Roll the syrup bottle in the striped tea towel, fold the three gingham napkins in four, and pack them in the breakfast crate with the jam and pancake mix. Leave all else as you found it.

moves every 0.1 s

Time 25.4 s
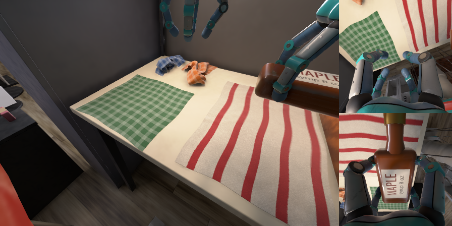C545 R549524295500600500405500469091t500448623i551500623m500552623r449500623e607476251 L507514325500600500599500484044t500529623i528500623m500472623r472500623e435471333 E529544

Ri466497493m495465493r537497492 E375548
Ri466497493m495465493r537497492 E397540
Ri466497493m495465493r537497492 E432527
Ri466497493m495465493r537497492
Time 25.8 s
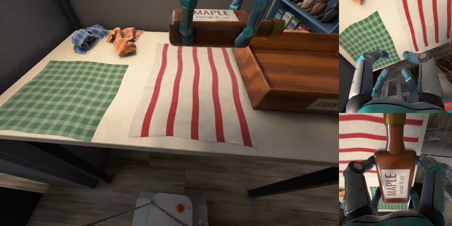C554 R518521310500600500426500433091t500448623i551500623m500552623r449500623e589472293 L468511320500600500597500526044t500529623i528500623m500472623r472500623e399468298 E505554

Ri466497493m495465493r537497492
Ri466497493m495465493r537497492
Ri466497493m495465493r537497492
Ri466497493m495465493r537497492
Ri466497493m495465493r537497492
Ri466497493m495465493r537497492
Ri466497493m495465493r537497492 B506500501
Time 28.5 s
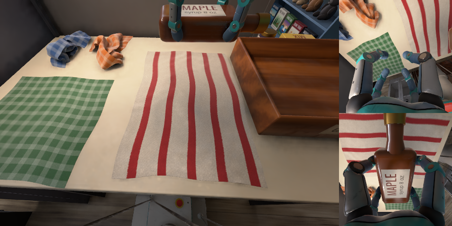C555 R516522312500600500428500431091t500448623i551500623m500552623r449500623e587473296 L466512322500600501596500527044t500529623i528500623m500472623r472500623e398468296 E503554

R496512516500501500500i466497493m495465493r537497492 L502506516502503500500
R496514518i467497493m495465493r537497492 L503508519503504500500
R496517517501501500500i467497493m495465493r537497492 L503509520503505500500
R496518517501501500500i467497493m495465493r537497492 L504510520503505500500
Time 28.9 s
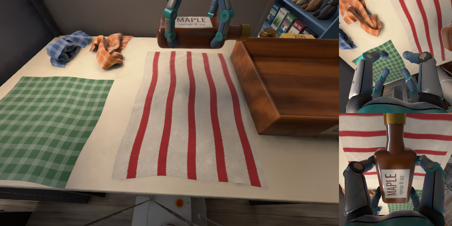C555 R514530320500600500427500431091t500448623i551500623m500552623r449500623e583476296 L467516330500600504598500522044t500529623i528500623m500472623r472500623e401469297 E503554

R497519515i467497493m495465493r537497492 L504511519503504500500
R497519514500501500500i467497493m495465493r537497492 L503512518503504500500
R497520511i467497493m495465493r537497492 L503513517503505500500
R498520509i467497494m495465494r537497492 L503513516503505500500
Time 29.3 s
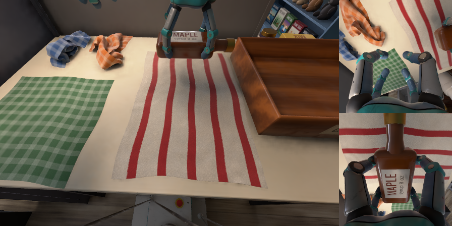C555 R513539327500600499426500432091t500448623i551500623m500552623r449500623e578480295 L469521338500600507599499515044t500529623i528500623m500472623r472500623e405472298 E503554

R498521507i467497493m495465493r537497492 L504514515503505500500
R499522507501501500500i467497493m495465493r537497492 L504515514503506500500
R499523505i467497493m495465493r537497492 L504516513502507500500
R499523505i467497493m495465493r537497492 L504517513502507501500
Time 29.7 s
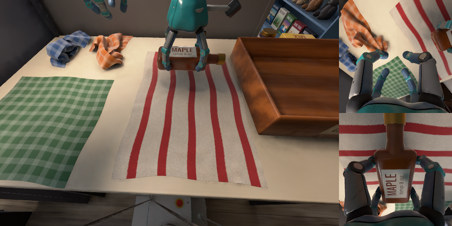C555 R512550330500600500426500433091t500448623i551500623m500552623r449500623e575486294 L470529345501599510600499506044t500529623i528500623m500472623r472500623e409475299 E503554

R499523503i467497493m495465493r537497492 L504517512503507501500
R499521503i467497494m495465494r537497492 L504516510503506500500
R499515501i467497494m495465494r537497492 L503512507502505500500
R500510499i467497494m495465494r537497492 L501508504
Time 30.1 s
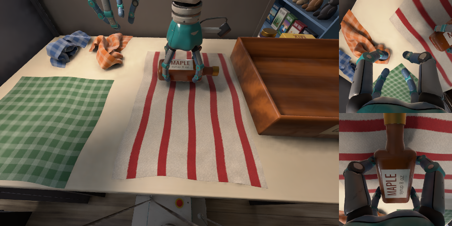C555 R512560332500600500426500433091t500448623i551500623m500552623r449500623e571491292 L472536350501599513600500497044t500529623i528500623m500472623r472500623e412478300 E503554

R500505499i467497494m495465494r537497492 L501504501501502500500
Ri467497494m495465494r537497492 L501501500
Ri467497494m495465494r537497492
Ri467497494m495465494r537497492
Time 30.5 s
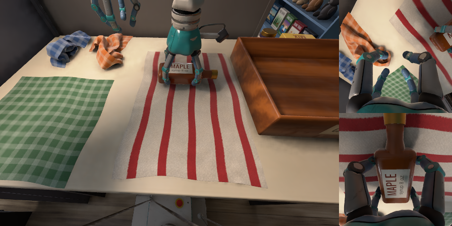C555 R512562332500600500426500433091t500448623i551500623m500552623r449500623e570492292 L472538351501599514600500495044t500529623i528500623m500472623r472500623e413478300 E503554

Ri467497494m495465494r537497492
R500498499i467497494m495465494r537497492
R500500499i467497494m495465494r537497492
R500501499i467497494m494465494r537497492
R500502499i467497494m494465494r537497492
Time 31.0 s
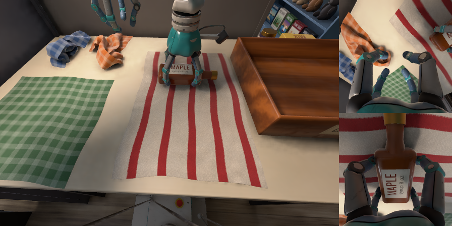C555 R512563332500600500426500433091t500448623i551500623m500552623r449500623e570492292 L472537351501599514600500495044t500529623i528500623m500472623r472500623e413478300 E503554

R500503499i467497494m494465494r537497492
R500503499i467497494m494465494r537497492
R499502499i467497494m494465494r537497492
R499502499i467497494m494465494r537497492
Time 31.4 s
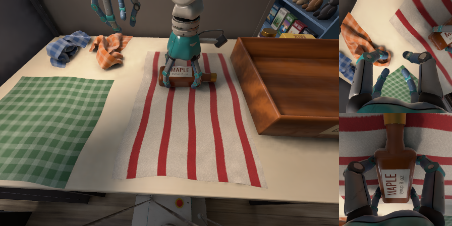C555 R512565332500600500426500433091t500448623i551500623m500552623r449500623e569493291 L472537351501599514600500495044t500529623i528500623m500472623r472500623e413478300 E503554

R500497499i467497494m494465494r538497492
Ri467497494m494465494r538497492
Ri467497494m494465493r537497492
Ri467497494m494465493r537497492
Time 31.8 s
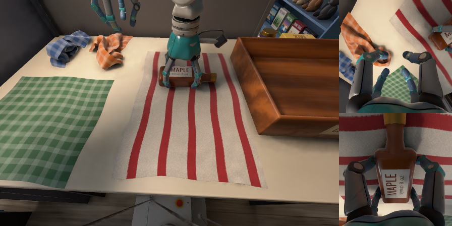C555 R512565332500600500426500433091t500448623i551500623m500552623r449500623e569493291 L472537351501599514600500495044t500529623i528500623m500472623r472500623e413478300 E503554

Ri467497494m494465493r537497492
Ri467497493m494466493r536497492
R500499499t499521499i471497496m495470496r531497495
Rt500509500i488499500m498487500r514499500
Rt500499500i501500500m500501500r499500500
Rt500498500i502500500m500502500r498500500
Rt500497500i502500500m500503500r497500500
Rt500497500i503500500m500503500r497500500
Rt500490500i510500500m500510500r490500500
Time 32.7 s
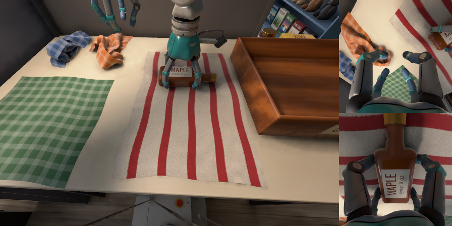C555 R512565332500600500426500433099t500444623i555500623m500556623r445500623e569493291 L472537351501599514600500495044t500529623i528500623m500472623r472500623e413478300 E503554

Rt500490500i511500500r489500500
Rt500494500i507500500m500505500r492500500
Rt500499500i502500500r498500500
Rt500502500i499500500
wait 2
R500499499
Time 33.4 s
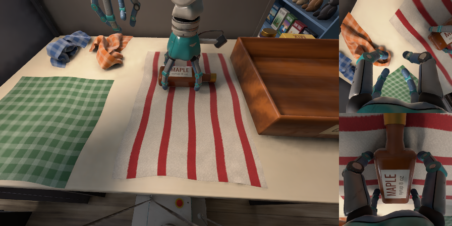C555 R512566332500600500426500433113t500437623i563500624m500563623r437500624e569493291 L472537351501599514600500495044t500529623i528500623m500472623r472500623e413478300 E503554

hold
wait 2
R500495499
R500490499
R500485499
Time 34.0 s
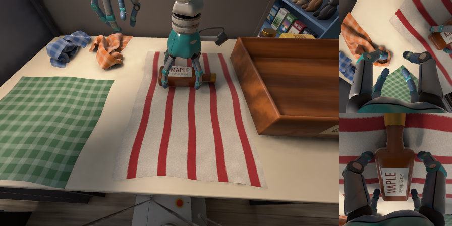C555 R512563332500600500426500433113t500437623i563500624m500563623r437500624e570493291 L472537351501599514600500495044t500529623i528500623m500472623r472500623e413478300 E503554

R500482499
R500480500500501500500
R501479501501503500500
R504480504502507500500
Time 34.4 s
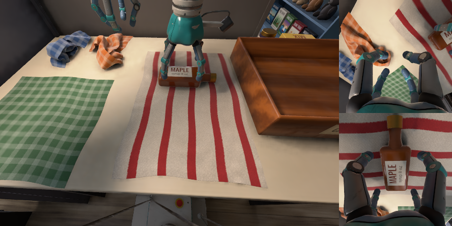C555 R512555332500600501424501435113t500437623i563500624m500563623r437500624e572489293 L472537351501599514600500495044t500529623i528500623m500472623r472500623e413478300 E503554

R509482508502511500500
R514484512502513501500
R517485515502513501500
R519488517503513500500
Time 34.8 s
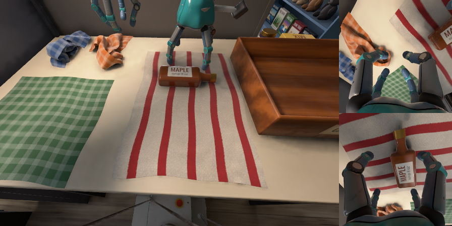C555 R518549338499600504413502451113t500437623i563500624m500563623r437500624e577486294 L472537351501599514600500495044t500529623i528500623m500472623r472500623e413478300 E503554

R518490517503513500500
R517494515503513500500
R516497513502513501500
R515499511502513501500
